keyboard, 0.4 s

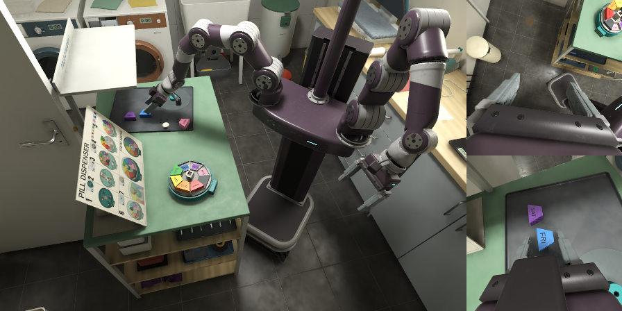R -377 946 1029, -70 71 -6, -9 0 100, 52. L 382 701 424, -42 90 -13, -31 -1 95, 94. Base. Camera 1009, 3 79 62, 100 -4 0

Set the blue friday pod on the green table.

R> a16 f23 s1
